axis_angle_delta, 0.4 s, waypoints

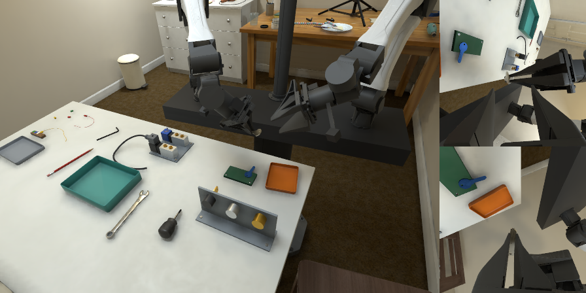R 312 -11 153, -19 72 -67, -86 21 47, 7. L 320 75 197, 14 -88 -45, 33 -39 86, 53. Camera 876 172 587, -69 -35 -64, -40 92 -7

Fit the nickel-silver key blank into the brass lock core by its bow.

right position: 0.0 -0.2 0.1; rotation: -0.60 0.29 0.75 5.0; gripper: 0.0
left position: 0.3 -0.8 -1.0; rotation: 0.97 0.22 0.04 4.3; gripper: 2.1
